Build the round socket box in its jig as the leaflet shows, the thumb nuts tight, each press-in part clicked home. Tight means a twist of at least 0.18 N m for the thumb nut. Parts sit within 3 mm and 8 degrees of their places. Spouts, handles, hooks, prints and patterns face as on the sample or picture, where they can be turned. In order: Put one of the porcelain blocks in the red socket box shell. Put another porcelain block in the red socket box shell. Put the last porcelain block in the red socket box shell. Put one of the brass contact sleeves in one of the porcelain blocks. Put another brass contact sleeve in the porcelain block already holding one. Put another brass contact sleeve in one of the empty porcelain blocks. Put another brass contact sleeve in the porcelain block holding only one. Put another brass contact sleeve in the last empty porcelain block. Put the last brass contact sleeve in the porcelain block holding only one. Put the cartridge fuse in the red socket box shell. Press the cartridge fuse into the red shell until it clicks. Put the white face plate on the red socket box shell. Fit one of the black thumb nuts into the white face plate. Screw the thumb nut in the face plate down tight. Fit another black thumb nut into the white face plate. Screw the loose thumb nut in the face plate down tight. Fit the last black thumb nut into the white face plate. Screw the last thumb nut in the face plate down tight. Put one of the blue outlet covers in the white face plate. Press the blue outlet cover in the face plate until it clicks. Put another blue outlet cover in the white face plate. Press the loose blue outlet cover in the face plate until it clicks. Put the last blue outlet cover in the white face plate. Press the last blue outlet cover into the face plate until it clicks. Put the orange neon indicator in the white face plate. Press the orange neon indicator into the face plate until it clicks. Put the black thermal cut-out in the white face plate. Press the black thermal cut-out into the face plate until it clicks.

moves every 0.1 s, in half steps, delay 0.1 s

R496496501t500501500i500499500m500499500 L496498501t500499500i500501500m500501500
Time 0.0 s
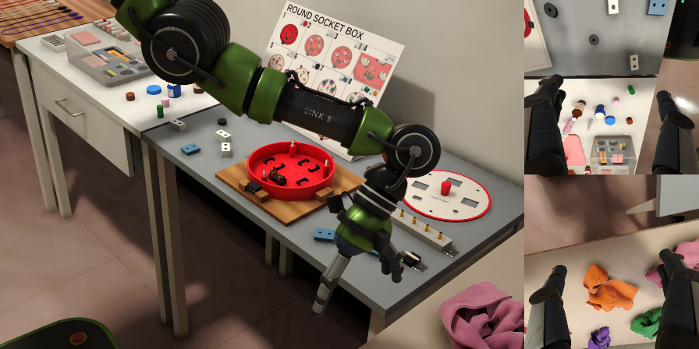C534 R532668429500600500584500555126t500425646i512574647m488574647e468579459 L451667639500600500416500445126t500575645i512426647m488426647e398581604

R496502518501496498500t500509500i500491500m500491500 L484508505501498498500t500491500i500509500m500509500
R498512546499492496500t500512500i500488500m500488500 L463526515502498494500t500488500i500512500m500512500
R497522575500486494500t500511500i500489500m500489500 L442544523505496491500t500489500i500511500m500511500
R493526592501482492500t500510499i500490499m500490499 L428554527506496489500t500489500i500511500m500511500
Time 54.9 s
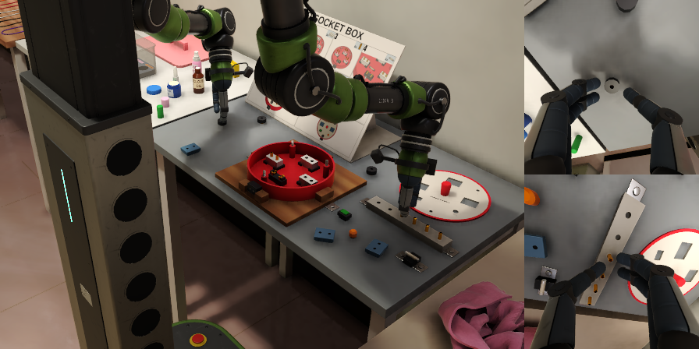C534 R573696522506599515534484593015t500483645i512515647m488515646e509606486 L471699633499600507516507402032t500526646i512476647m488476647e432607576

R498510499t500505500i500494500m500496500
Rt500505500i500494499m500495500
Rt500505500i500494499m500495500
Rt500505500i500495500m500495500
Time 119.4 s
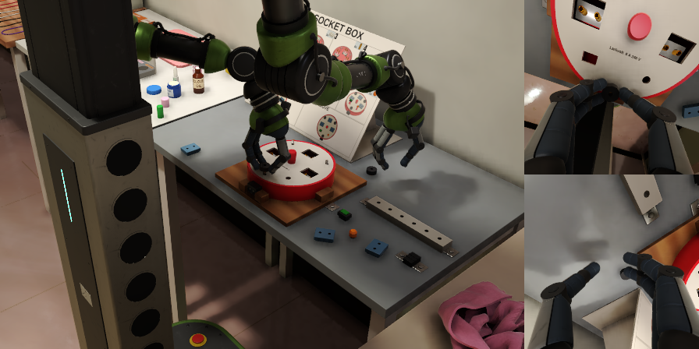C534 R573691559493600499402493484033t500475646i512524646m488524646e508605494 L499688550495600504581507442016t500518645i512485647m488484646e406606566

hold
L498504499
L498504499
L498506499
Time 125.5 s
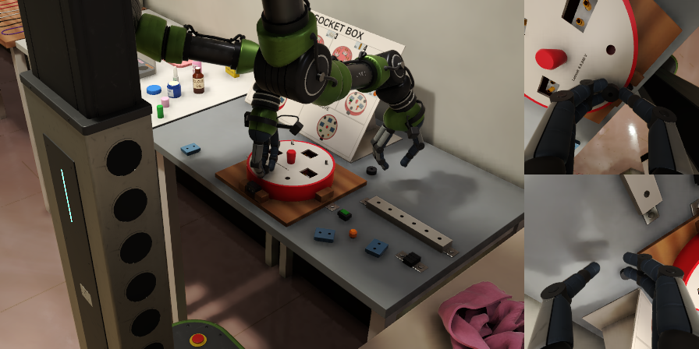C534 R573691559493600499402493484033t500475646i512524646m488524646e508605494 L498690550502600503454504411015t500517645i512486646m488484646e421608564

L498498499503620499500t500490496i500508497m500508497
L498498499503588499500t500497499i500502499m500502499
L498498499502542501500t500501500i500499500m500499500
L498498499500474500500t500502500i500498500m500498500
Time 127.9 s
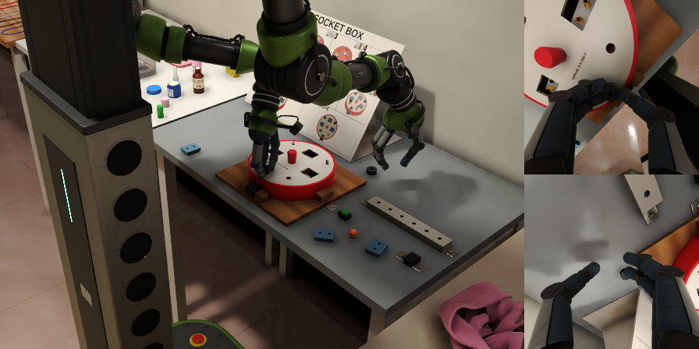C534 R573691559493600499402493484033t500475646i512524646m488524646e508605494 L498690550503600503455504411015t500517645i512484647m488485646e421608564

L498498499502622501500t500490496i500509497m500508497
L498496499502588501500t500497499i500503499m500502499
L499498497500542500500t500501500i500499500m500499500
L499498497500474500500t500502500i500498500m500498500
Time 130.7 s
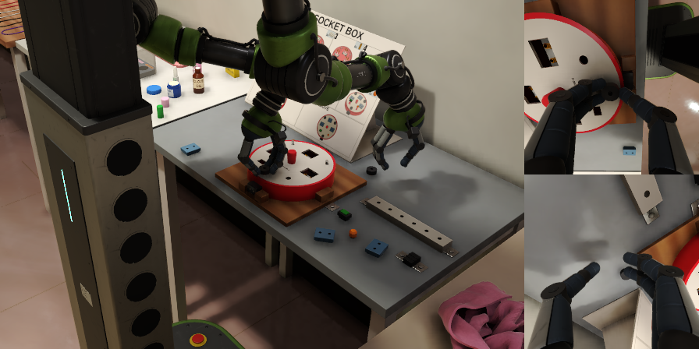C534 R573691559493600499402493484033t500475646i512524646m488524646e508605494 L498690550505600502409505458017t500518645i512483647m488484647e429608563

L499498497500508500500t500503500i500497500m500497500
Lt500504500i500495500m500495500
Lt500505500m500494499
Lt500503501m500495500
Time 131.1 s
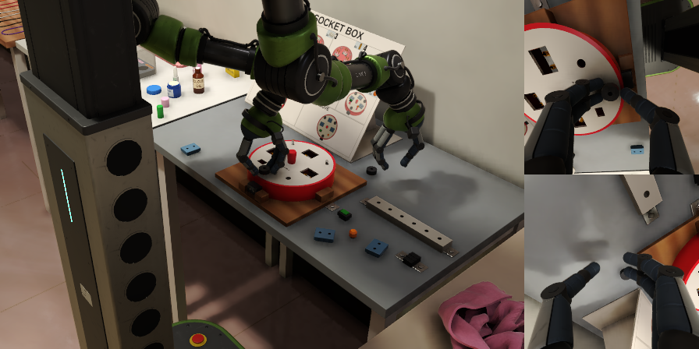C534 R573691559493600499402493484033t500475646i512524646m488524646e508605494 L498690550505600502407505464025t500522645i512479647m488480647e429608563

Lt500501500m500498500
Li500499499
L497500501
hold
Lt500501500
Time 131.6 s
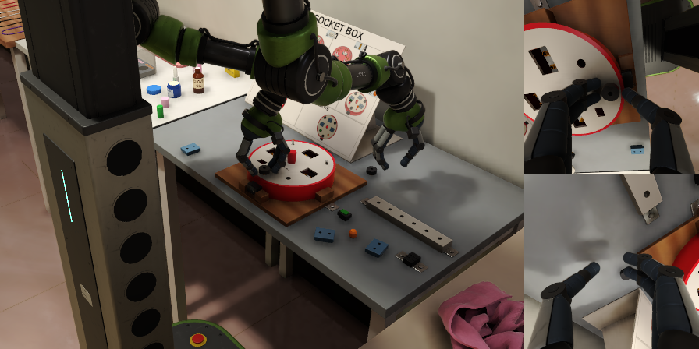C534 R573691559493600499402493484033t500475646i512524646m488524646e508605494 L498690550505600502407505464029t500524645i512477646m488477646e429608563

hold
hold
L498500499500456500500
L501498498499410502500
L501498498497380501500
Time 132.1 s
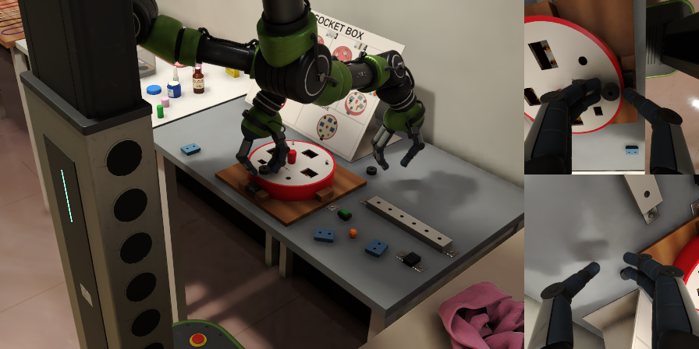C534 R573691559493600499402493484033t500475646i512524646m488524646e508605494 L498690550504600503413505451030t500524645i512477646m488477646e429608563

L501498498497372501500
L498500499496372501500
L498498499496372501500
L498498499496372499500
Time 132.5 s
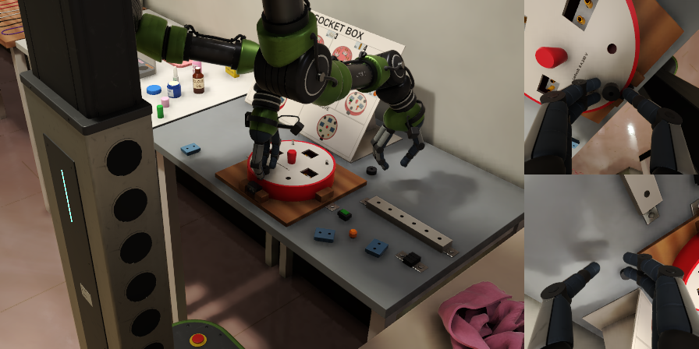C534 R573691559493600499402493484033t500475646i512524646m488524646e508605494 L498690550501600503474503403030t500524645i512477646m488477646e421608564

L498498499496372499500
L498500499497372497500
L500500500497378497500t500496500i500504500m500504500
L500498500499410496500m500505500
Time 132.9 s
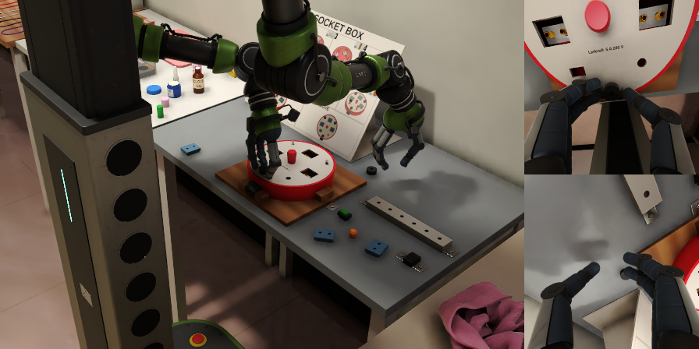C534 R573691559493600499402493484033t500475646i512524646m488524646e508605494 L498690550499600501552502415030t500524645i512477646m488477646e409606563

L501498498t500496500i500504500
L499500497501520498500t500496500i500504500m500505500
L499500497502578501500t500496500i500504500m500505500
L499500497504614501500t500501500i500504500m500505500
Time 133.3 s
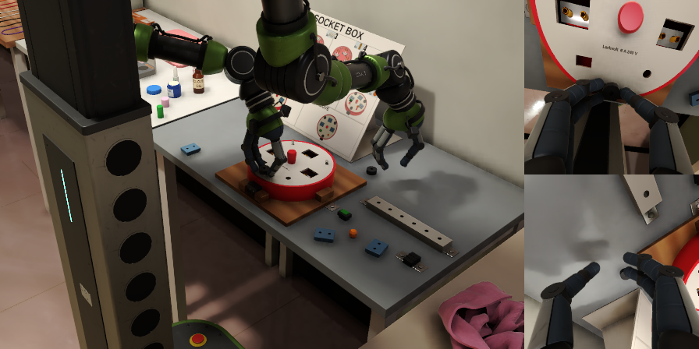C534 R573691559493600499402493484033t500475646i512524646m488524646e508605494 L498690550500600501567501425021t500520645i512482646m488483646e404605564

L499498497504628501500i500504500m500499500
L499498497502630501500t500499500i500499500m500501500
L499498497501630503500t500493498i500504499m500504499
L496498499503630503500t500487496i500508497m500509497
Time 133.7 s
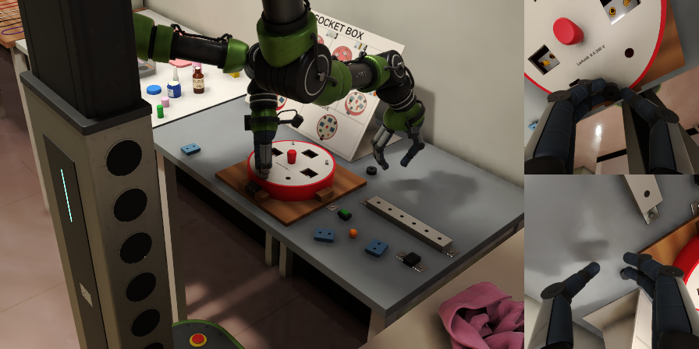C534 R573691559493600499402493484033t500475646i512524646m488524646e508605494 L498690550501600503495503400020t500520646i512483647m488484647e414607563

L496498499504630501500t500484494i500511496m500512495
L498498499502630501500i500511496m500512495
L498498499502622501500t500490496i500508497m500509497
L498498499502592501500t500497499i500503499m500503499
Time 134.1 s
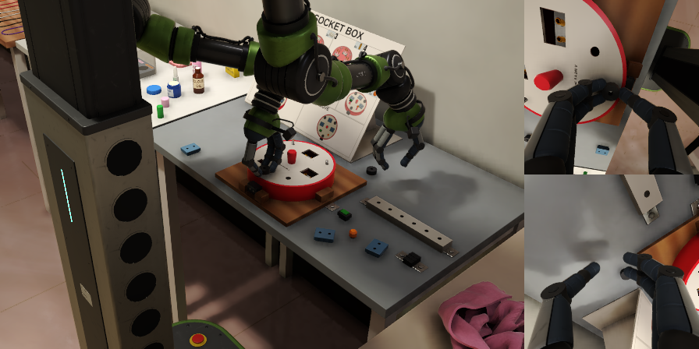C534 R573691559493600499402493484033t500475646i512524646m488524646e508605494 L498690550504600503425505435015t500517645i512484646m488485646e425608564

Lt500501500i500499500m500499500
L499498497500480500500t500503500i500498500m500498500
L499498497499422502500t500504500i500497500m500497500
L498498499499386502500t500504500i500496500m500496500
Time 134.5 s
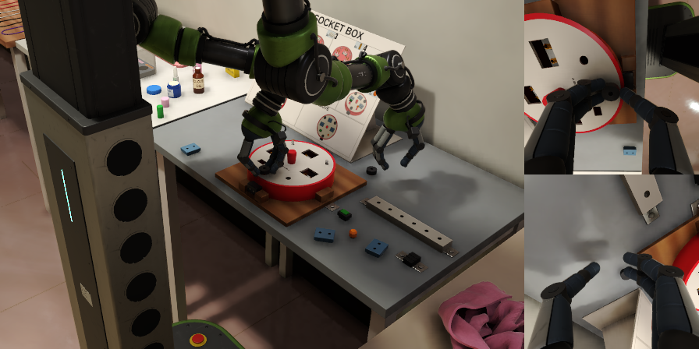C534 R573691559493600499402493484033t500475646i512524646m488524646e508605494 L498690550505600503414505449020t500520645i512482646m488483647e429608563

L498498499497374503500t500504500i500495500m500494500
L498500499496372501500t500502500m500495500
L500500500496372501500m500497500
L500500500496372499500
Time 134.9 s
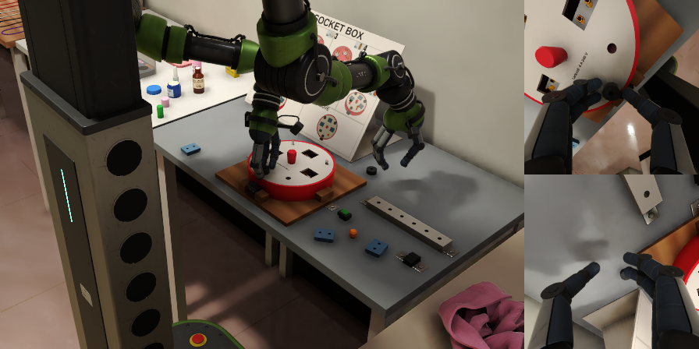C534 R573691559493600499402493484033t500475646i512524646m488524646e508605494 L498690550501600503474503403029t500524645i512478646m488477647e421608564

L500498500496372499500
L498498499497372497500
L498498499497378497500t500497501i500504500m500505500
L499498497499410496500t500496501i500505500m500506500
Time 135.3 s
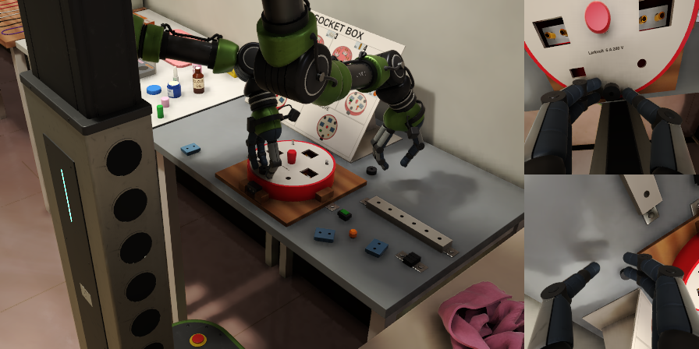C534 R573691559493600499402493484033t500475646i512524646m488524646e508605494 L498690550499600501552501415030t500524645i512477646m488477647e410606563

Lt500496500
L499500497501522498500t500494500i500505500m500506500
L498500499502578501500t500494500i500505500m500506500
L498500499504614501500t500499500i500505500m500506500
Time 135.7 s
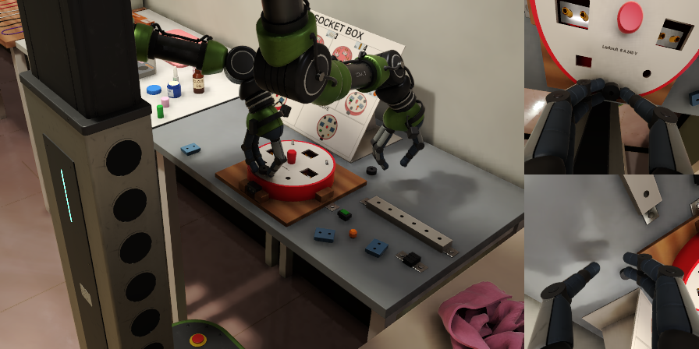C534 R573691559493600499402493484033t500475646i512524646m488524646e508605494 L498690550500600501566501425019t500519646i512483647m488484647e404605564

L499500497504626501500t500496498i500502499m500503498
L499500497502630501500t500490496i500505498m500507497
L497500497501630503500t500484494i500509496m500510495
L496500499504630501500t500484494i500511496m500512495
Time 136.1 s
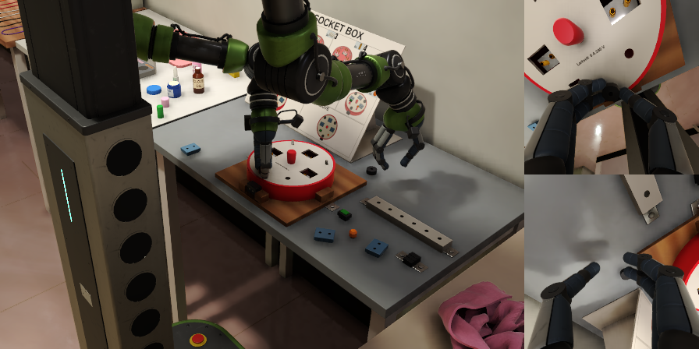C534 R573691559493600499402493484033t500475646i512524646m488524646e508605494 L498690550501600503495503400017t500518645i512484647m488484647e414607563

L496498499504630501500m500513495
L498498499504630501500
L498498499502624501500t500489496i500508497m500510497
L497498501502592501500t500496499i500503499m500503499
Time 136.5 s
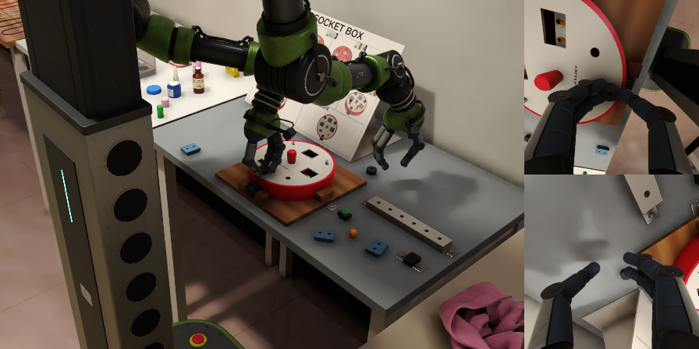C534 R573691559493600499402493484033t500475646i512524646m488524646e508605494 L498690550504600503425505435015t500517645i512484646m488484647e425608564

Lt500501500i500499500m500499500
L498498499501480503500t500502500i500498500m500498500
L499500497499422502500t500503500i500497500m500497500
L499500497497386501500t500504500i500496500m500496500
